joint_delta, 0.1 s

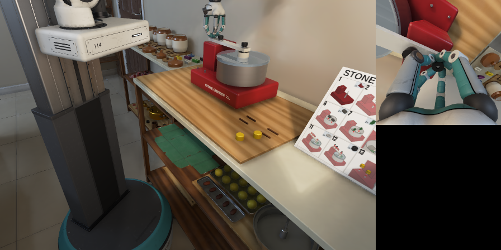R joints -73 48 73 0 59 -50, 251 630 1103, 0 0 -100, -54 84 0, 20, tips 0 -18 146, 11 -13 144, 17 5 144, -2 19 145, -19 6 144. Torso joints 854. Base. Camera 755 -560 1347, -41 75 -53, 88 48 0

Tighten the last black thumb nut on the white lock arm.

R501500497501501507487t500501500i499502499m498500499r499498499l502499499 B500500500
